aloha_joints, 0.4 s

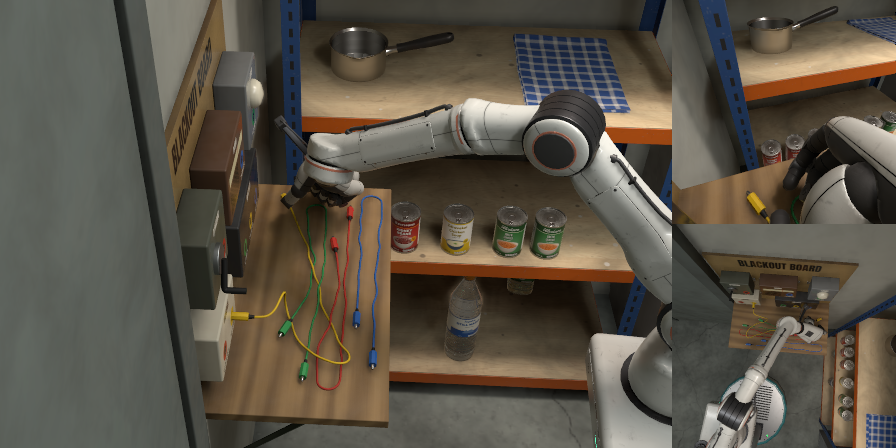R joints 19 40 80 -64 56 128, 748 -371 37, 53 -15 -84, -48 -87 -15, 13, tips 24 42 154, 25 91 157, 9 61 105, -14 57 94, -31 55 84. Torso joints 481. Base. Camera 492 1005 1160, 10 -75 -65, -99 -14 1
[0.331, 0.704, 1.389, -1.118, 0.980, 2.238, 0.09, 0.024, 0.042, 0.154, 0.025, 0.091, 0.157, 0.009, 0.061, 0.105, -0.014, 0.057, 0.094, -0.031, 0.055, 0.084, 0.481, 0.000, 0.000, 0.000]

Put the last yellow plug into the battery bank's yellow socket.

[0.333, 0.723, 1.368, -1.114, 0.975, 2.228, 0.10, 0.023, 0.042, 0.154, 0.025, 0.091, 0.156, 0.008, 0.062, 0.105, -0.014, 0.057, 0.094, -0.030, 0.055, 0.084, 0.481, 0.000, 0.000, 0.000]
